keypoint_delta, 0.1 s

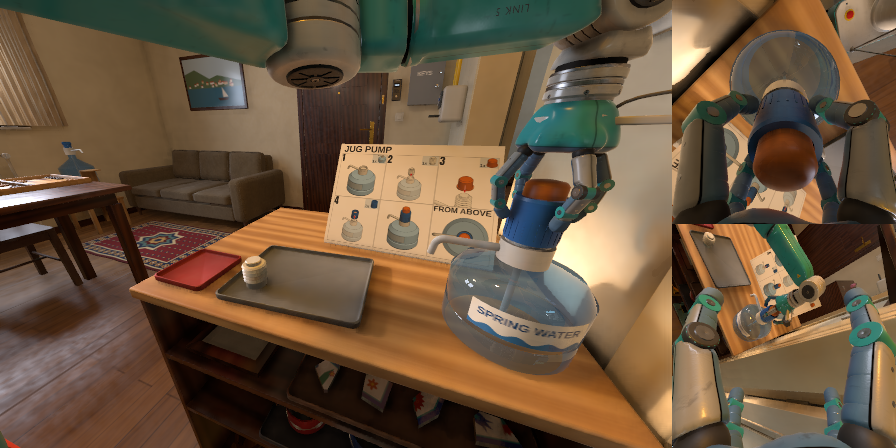R 260 -230 -62, -13 50 86, 97 -10 20, 126, tips 0 -73 123, 72 0 123, 0 72 123, -72 0 123. L 264 94 278, 0 100 0, -20 0 -98, 63, tips 0 38 123, 38 0 123, 0 -38 123, -38 0 123. Head 35 22. Camera 293, 0 37 93, 100 0 0

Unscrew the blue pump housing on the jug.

R500500500500500500500501500 L500500499501500506501500497t500500500i500500500m500500500r500500500
